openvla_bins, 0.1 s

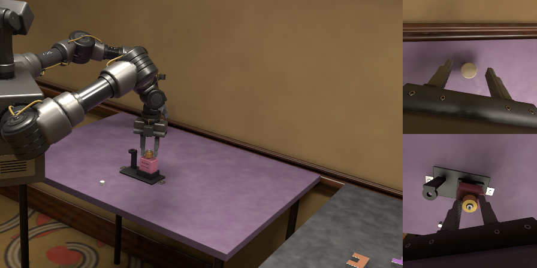R -184 66 2032, -8 93 36, 98 13 -12, 35. L -175 -92 2470, 26 74 62, 67 32 -67, 66. Base. Camera 908, 9 -93 -36

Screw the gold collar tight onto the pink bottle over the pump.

128 128 128 132 87 112 82 128 128 128 128 128 128 152 128 128 128
